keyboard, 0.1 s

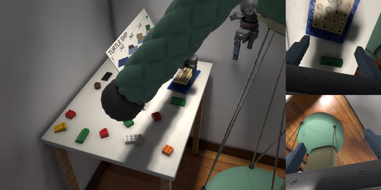R 406 696 1092, 0 100 0, 70 0 71, 110. L 137 774 1024, 0 100 0, 91 0 -41, 86. Base. Camera 1548, -3 65 76, 100 5 0

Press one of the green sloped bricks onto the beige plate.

L> a6 r1 s20 q1
